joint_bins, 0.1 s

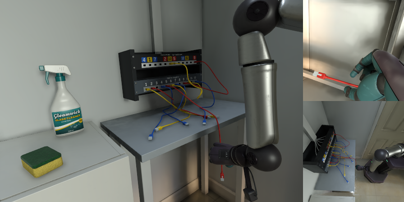R joints -27 77 5 108 48 -68 -68, 495 82 648, 37 -72 -58, 88 47 -3, 11, tips 15 28 125, 16 65 125, 6 44 74, -9 40 66, -21 39 59. Torso joints 637. Base. Camera 158 612 1031, 82 -53 -20, -56 -83 -8

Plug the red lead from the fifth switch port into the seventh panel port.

128 128 128 128 128 128 128 29 128 128 128 128 128 128 128 128 128 128 128 128 128 128 128 122 128 128 128
